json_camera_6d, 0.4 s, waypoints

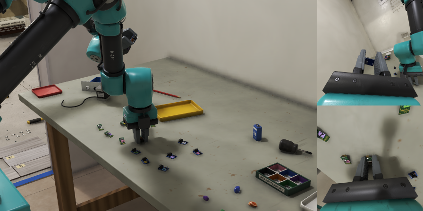R -55 97 1481, 0 88 48, 94 -17 30, 14. L -98 -225 1568, 60 -13 -79, -39 82 -43, 25. Camera 660, -4 -93 -38
{"right": {"position": [-0.055, 0.097, 1.481], "rotation": [-0.339, -0.454, 0.824, 0.941, -0.167, 0.295], "gripper": 0.014}, "left": {"position": [-0.098, -0.225, 1.568], "rotation": [-0.700, -0.564, -0.438, -0.389, 0.816, -0.428], "gripper": 0.025}}

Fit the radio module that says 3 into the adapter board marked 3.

{"right": {"position": [-0.054, 0.059, 1.474], "rotation": [-0.319, -0.499, 0.806, 0.946, -0.113, 0.304], "gripper": 0.000}, "left": {"position": [-0.098, -0.225, 1.568], "rotation": [-0.700, -0.564, -0.438, -0.389, 0.816, -0.428], "gripper": 0.000}}
